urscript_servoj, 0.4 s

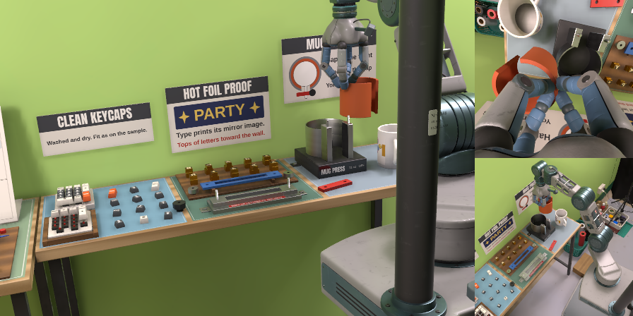R joints 43 -37 26 61 4 93 -59, 609 -163 1059, 0 0 -100, 66 75 0, 5, tips 0 -9 156, 15 0 157, 0 15 157, -10 0 157. Torso joints 536. Camera -628 640 1351, 88 -35 -31, -39 -92 -7
servoj([0.7464, -0.6381, 0.4461, 1.0658, 0.0635, 1.6287, -1.0244])
rq_move(247)
set_thumb([0.000, -0.009, 0.156])
set_index([0.015, 0.000, 0.157])
set_middle([0.000, 0.015, 0.157])
set_ring([-0.010, 0.000, 0.157])
set_torso([0.536])

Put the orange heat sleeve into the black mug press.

servoj([0.6055, -0.5413, 0.4444, 1.0092, 0.0127, 1.6919, -0.6206])
rq_move(255)
set_thumb([0.000, 0.015, 0.139])
set_index([-0.024, 0.000, 0.128])
set_middle([0.000, -0.022, 0.129])
set_ring([0.026, 0.000, 0.127])
